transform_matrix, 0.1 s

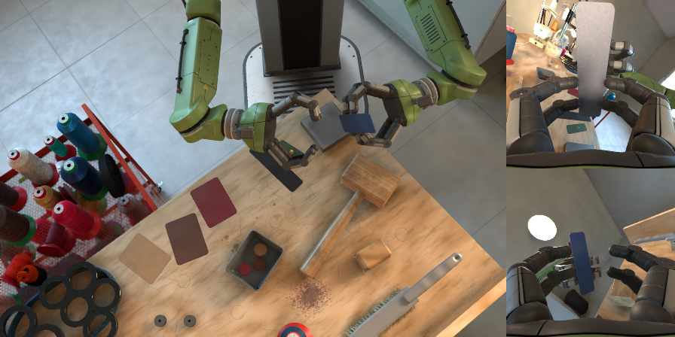R 575 -15 243, 26 96 7, 81 -18 -56, 48, tips 18 -32 131, 18 32 131, -18 32 131, -18 -32 131. L 538 48 197, 35 -93 7, -81 -27 53, 32, tips 18 25 130, 18 -23 130, -18 -23 130, -18 24 130. Camera 958 -73 1051, -37 -8 -92, 5 99 -11
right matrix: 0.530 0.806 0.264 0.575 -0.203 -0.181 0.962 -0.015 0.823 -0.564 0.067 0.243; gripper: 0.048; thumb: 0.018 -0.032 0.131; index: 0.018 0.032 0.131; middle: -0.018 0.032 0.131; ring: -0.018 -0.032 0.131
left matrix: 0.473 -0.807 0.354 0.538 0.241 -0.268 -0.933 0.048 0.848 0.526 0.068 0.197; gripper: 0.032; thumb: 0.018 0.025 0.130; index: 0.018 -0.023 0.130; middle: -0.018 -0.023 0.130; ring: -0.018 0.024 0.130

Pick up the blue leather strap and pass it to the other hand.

right matrix: 0.525 0.840 0.134 0.549 -0.108 -0.091 0.990 0.020 0.844 -0.535 0.043 0.237
left matrix: 0.498 -0.845 0.194 0.516 0.130 -0.149 -0.980 0.062 0.857 0.514 0.035 0.187; gripper: 0.017; thumb: 0.018 0.023 0.130; index: 0.018 -0.019 0.129; middle: -0.018 -0.019 0.129; ring: -0.018 0.019 0.129
